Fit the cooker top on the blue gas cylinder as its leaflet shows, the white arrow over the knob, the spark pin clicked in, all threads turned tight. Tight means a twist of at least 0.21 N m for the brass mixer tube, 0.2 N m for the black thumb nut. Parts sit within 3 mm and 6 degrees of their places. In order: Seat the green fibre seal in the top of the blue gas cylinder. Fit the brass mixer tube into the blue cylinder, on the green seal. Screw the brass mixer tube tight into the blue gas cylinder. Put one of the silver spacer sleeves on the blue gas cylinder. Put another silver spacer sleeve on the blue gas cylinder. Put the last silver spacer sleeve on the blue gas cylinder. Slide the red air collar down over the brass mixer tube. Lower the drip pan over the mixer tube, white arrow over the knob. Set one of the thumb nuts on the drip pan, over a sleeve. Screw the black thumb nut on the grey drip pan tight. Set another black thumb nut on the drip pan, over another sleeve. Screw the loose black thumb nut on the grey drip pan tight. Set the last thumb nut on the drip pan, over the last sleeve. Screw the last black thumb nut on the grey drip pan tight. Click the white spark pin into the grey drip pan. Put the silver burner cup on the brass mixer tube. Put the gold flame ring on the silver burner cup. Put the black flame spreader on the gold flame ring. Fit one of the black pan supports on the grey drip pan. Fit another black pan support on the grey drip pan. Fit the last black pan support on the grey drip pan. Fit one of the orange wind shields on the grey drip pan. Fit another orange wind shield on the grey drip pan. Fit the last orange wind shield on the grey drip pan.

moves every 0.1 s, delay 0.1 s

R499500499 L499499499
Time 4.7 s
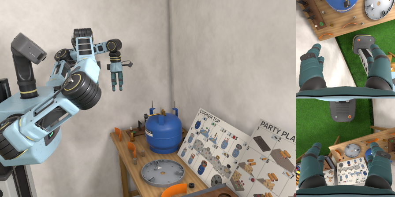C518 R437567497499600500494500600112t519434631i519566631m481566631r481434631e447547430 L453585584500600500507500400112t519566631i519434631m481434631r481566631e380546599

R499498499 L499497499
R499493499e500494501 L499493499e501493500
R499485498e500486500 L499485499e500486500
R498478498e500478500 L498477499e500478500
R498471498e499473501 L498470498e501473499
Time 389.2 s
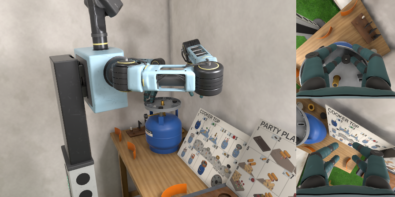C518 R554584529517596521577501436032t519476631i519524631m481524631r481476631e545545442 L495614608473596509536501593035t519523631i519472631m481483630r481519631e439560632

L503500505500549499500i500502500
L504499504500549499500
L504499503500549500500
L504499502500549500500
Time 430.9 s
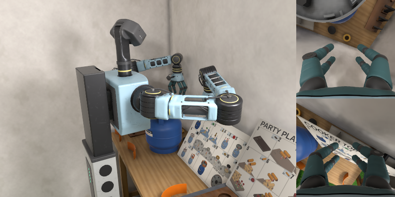C518 R575616542517596521577500436032t519476631i519524631m481524631r481476631e566577456 L540618635499600499433500575055t518535631i519465631m481465631r481535631e466575646

L505586508501506498500e505526497
L501585503501506499500e505527496
L500582501501506499500e505526495
L498572499501505499500
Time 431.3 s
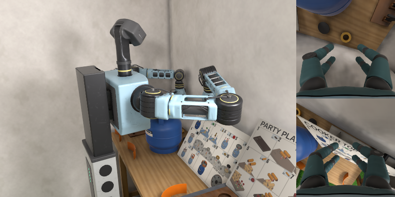C518 R575616542517596521577500436032t519476631i519524631m481524631r481476631e566577456 L543648639499600499440500580055t518535631i519465631m481465631r481535631e468585645

L498561499501505499500
L498546498
L499533499
L499519499500501499500
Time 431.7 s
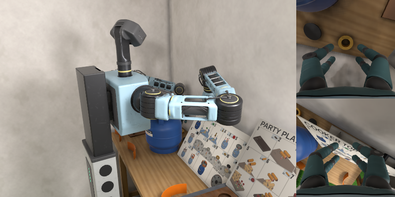C518 R575616542517596521577500436032t519476631i519524631m481524631r481476631e566577456 L543667639499600500444500583055t518535631i519465631m481465631r481535631e470590644

hold
hold
hold
hold
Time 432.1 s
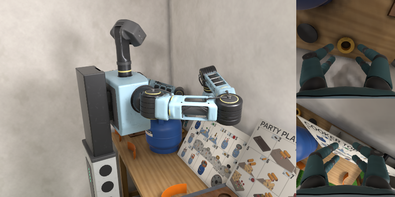C518 R575616542517596521577500436032t519476631i519524631m481524631r481476631e566578456 L543672639500600500444500583055t518535631i519465631m481465631r481535631e470592643

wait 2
L499503499
L499508499
L499514499
L499518500
L499521499
